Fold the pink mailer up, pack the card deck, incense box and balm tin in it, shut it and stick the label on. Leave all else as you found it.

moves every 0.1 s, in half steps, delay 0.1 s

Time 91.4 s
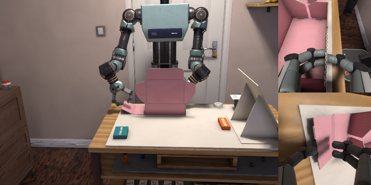C518 R475635603545589494588454490028t500478628i512523630m488523631e461590685 L547635613431572506509501600000t500510628i512495630m488495630e594596688

R530470498497500471500
R508502501500500500500t500501501
R477532503504500531500t500496502
R463540506505500541500t500494502
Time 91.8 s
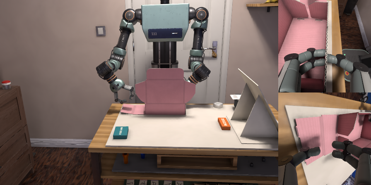C518 R478633603553584494584447491024t500482627i512523630m488523631e458589685 L547635613431572506509501600000t500510628i512495630m488495630e594596688

R465536504504500537500
R479536504501500526500
R496534502500500516500 Lt500489494i500512492m500511492
R508520501501500506500
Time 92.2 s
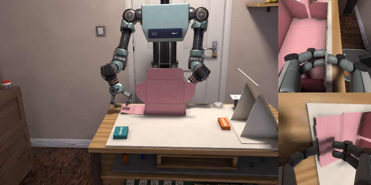C518 R472641603533594496594467490029t500477629i512523630m488523631e463590684 L547635613431572506509501600000t500510628i512495630m488495630e594596688

R518506500500500498500
R532492498499500488500
R541482497498500482500
R543464495495500471500
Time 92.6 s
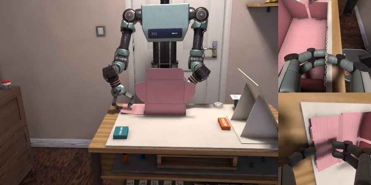C518 R475642603535593496593464489034t500472630i512523630m488523631e465591684 L547635613431572506509501600000t500510628i512495629m488495629e594596688

R543450497496500465500
R542442499496500465500t500510499 Lt500487492i500510494m500509495
R542442499498500468500t500512499
R530438498497500471500t500507499
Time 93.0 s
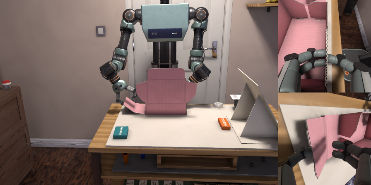C518 R483632602554584493583445491031t500475630i512523630m488523631e462590684 L547635613431572506509500600000t500511628i512496629m488496629e595597688

R527442497497500475500t500505499
R529448497497500477500
R527456497498500480500
R516472498t500501500
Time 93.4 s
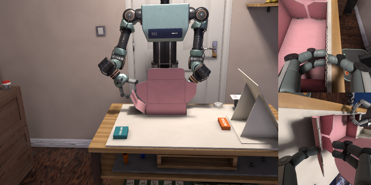C518 R489620601568573492573432492027t500479629i512523630m488523631e459589684 L547635613431572506509500600000t500511628i512496629m488496629e594597689

Rt500499500
hold
Rt500498500
hold
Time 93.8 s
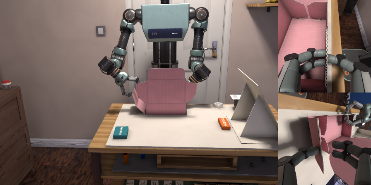C518 R490618601570571492571430492027t500479629i512523630m488523631e459589684 L547635613431572506509500600000t500511628i512496629m488496629e594597689

Rt500498500
R502500500
hold
hold
R500500500
